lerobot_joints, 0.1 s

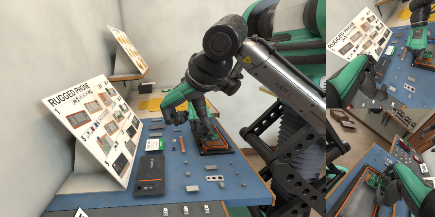R joints 20 24 -40 115 58 -82 -38, 318 12 37, -9 2 -100, -1 100 2, 21, tips 17 21 107, 17 71 108, 6 43 67, -10 41 59, -21 40 54. L joints 14 29 4 126 59 -99 -11, 404 198 167, -11 -11 -99, -75 66 1, 36, tips 15 -12 112, 15 -82 113, 6 -44 74, -10 -40 66, -22 -39 59. Torso joints 286. Base. Camera 450 574 349, 3 -95 -32, -100 0 -8
{"right_j1.pos": 19.8, "right_j2.pos": 24.2, "right_j3.pos": -40.0, "right_j4.pos": 114.7, "right_j5.pos": 58.1, "right_j6.pos": -82.1, "right_j7.pos": -38.2, "right_grip.pos": 22, "right_thumb_x.pos": 17.2, "right_thumb_y.pos": 21.1, "right_thumb_z.pos": 107.0, "right_index_x.pos": 17.1, "right_index_y.pos": 70.7, "right_index_z.pos": 107.9, "right_middle_x.pos": 6.4, "right_middle_y.pos": 43.4, "right_middle_z.pos": 67.1, "right_ring_x.pos": -10.2, "right_ring_y.pos": 41.1, "right_ring_z.pos": 59.5, "right_little_x.pos": -21.4, "right_little_y.pos": 40.0, "right_little_z.pos": 54.0, "left_j1.pos": 13.8, "left_j2.pos": 28.7, "left_j3.pos": 4.2, "left_j4.pos": 125.7, "left_j5.pos": 59.1, "left_j6.pos": -99.0, "left_j7.pos": -11.2, "left_grip.pos": 37, "left_thumb_x.pos": 15.1, "left_thumb_y.pos": -11.9, "left_thumb_z.pos": 112.0, "left_index_x.pos": 14.9, "left_index_y.pos": -81.8, "left_index_z.pos": 112.6, "left_middle_x.pos": 6.3, "left_middle_y.pos": -43.5, "left_middle_z.pos": 73.9, "left_ring_x.pos": -10.1, "left_ring_y.pos": -40.3, "left_ring_z.pos": 66.0, "left_little_x.pos": -21.7, "left_little_y.pos": -38.8, "left_little_z.pos": 59.1, "t1.pos": 285.8, "forward.pos": 0.0, "left.pos": 0.0, "turn_left.pos": 0.0}

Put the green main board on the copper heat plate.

{"right_j1.pos": 18.4, "right_j2.pos": 24.1, "right_j3.pos": -41.5, "right_j4.pos": 116.0, "right_j5.pos": 56.6, "right_j6.pos": -81.5, "right_j7.pos": -37.3, "right_grip.pos": 6, "right_thumb_x.pos": 16.9, "right_thumb_y.pos": 23.5, "right_thumb_z.pos": 106.2, "right_index_x.pos": 17.7, "right_index_y.pos": 66.4, "right_index_z.pos": 106.5, "right_middle_x.pos": 6.4, "right_middle_y.pos": 43.4, "right_middle_z.pos": 67.0, "right_ring_x.pos": -10.4, "right_ring_y.pos": 41.3, "right_ring_z.pos": 59.1, "right_little_x.pos": -20.9, "right_little_y.pos": 40.0, "right_little_z.pos": 54.0, "left_j1.pos": 13.8, "left_j2.pos": 28.7, "left_j3.pos": 4.1, "left_j4.pos": 125.7, "left_j5.pos": 59.1, "left_j6.pos": -99.0, "left_j7.pos": -11.2, "left_grip.pos": 37, "left_thumb_x.pos": 14.6, "left_thumb_y.pos": -12.1, "left_thumb_z.pos": 111.7, "left_index_x.pos": 14.8, "left_index_y.pos": -81.9, "left_index_z.pos": 112.5, "left_middle_x.pos": 6.3, "left_middle_y.pos": -43.6, "left_middle_z.pos": 74.0, "left_ring_x.pos": -10.4, "left_ring_y.pos": -40.4, "left_ring_z.pos": 65.5, "left_little_x.pos": -21.5, "left_little_y.pos": -38.9, "left_little_z.pos": 59.2, "t1.pos": 285.8, "forward.pos": 0.2, "left.pos": 0.2, "turn_left.pos": 0.0}
